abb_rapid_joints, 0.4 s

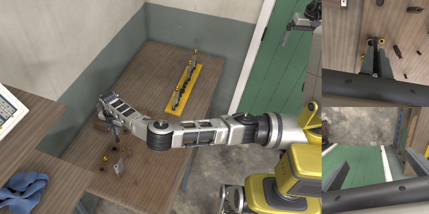R joints 151 -1 -126 60 -23 101 -134, 403 -4 478, 0 0 -100, 0 100 0, 110. L joints 67 114 -86 68 -75 77 -64, 137 724 136, 1 0 -100, -28 -96 0, 9. Torso joints 426. Base. Camera -503 453 1082, 65 7 -76, 11 -99 0
T_ROB_R: MoveAbsJ [151.3,-1.2,-126.3,59.6,-22.5,100.6,-134.1], vmax, fine, tool0;
T_ROB_R: g_MoveTo 110.0;
T_ROB_L: MoveAbsJ [66.9,113.5,-85.9,67.6,-74.6,77.4,-63.7], vmax, fine, tool0;
T_ROB_L: g_MoveTo 9.2;
Set_torso [426.2];
Set_base [0.0,0.0,0.0];

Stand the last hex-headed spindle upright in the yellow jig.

T_ROB_R: MoveAbsJ [151.3,-1.1,-126.3,59.8,-22.6,100.5,-134.1], vmax, fine, tool0;
T_ROB_L: MoveAbsJ [66.0,109.0,-72.8,80.5,-81.3,85.3,-44.2], vmax, fine, tool0;
T_ROB_L: g_MoveTo 0.4;
Set_base [0.1,0.0,0.0];
